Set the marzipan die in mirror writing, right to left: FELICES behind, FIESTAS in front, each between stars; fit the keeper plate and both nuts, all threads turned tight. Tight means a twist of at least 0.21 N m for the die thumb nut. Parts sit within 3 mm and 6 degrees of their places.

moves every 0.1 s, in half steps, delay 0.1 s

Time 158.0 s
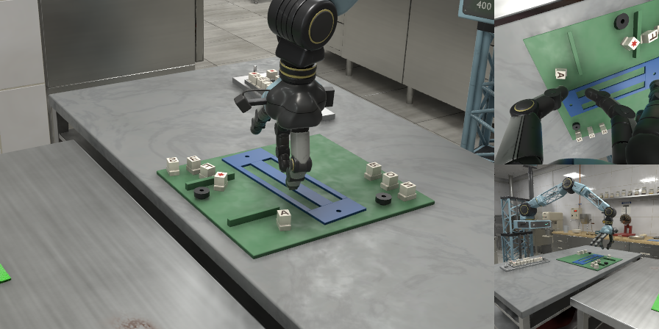C525 R520647565498599513480487597030t500473676i530624657m500525678r470624657e598524621

R498534485
R499520496
R498508500
hold
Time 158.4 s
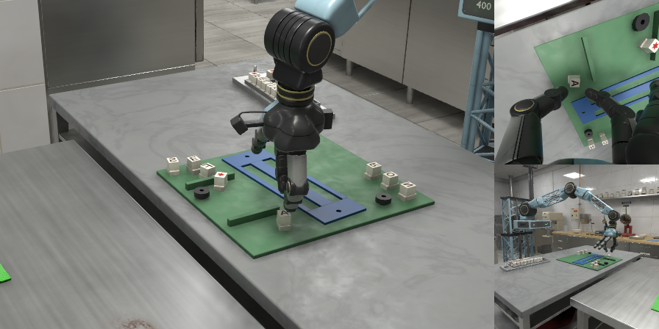C525 R520653561498599513481487597030t500473676i530624657m500525678r470624657e597529619

hold
hold
R497510503
R495524503
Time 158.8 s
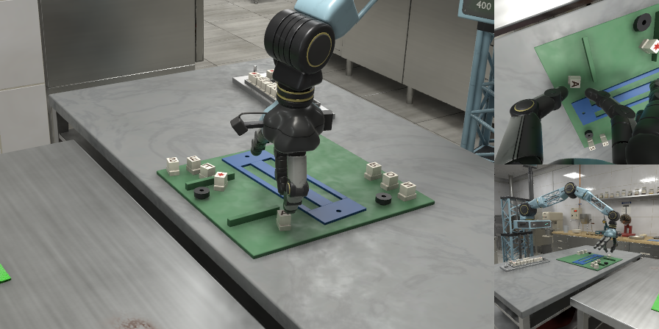C525 R520654561497599512481487597030t500473676i530624657m500525678r470624657e597529619

R496536501
R496538499
R500530500
R500518500
